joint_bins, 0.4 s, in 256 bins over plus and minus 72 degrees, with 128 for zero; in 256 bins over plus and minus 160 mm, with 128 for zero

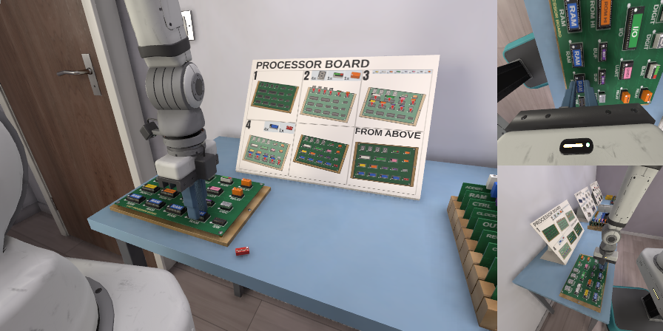R joints 5 26 143 -1 10 -80, 373 -29 37, 0 0 -100, 97 -26 0, 14. Torso joints 485. Base. Camera -12 -221 324, 88 20 -44, 19 -98 -6

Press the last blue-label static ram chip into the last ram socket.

128 132 127 128 125 128 16 128 128 128 128
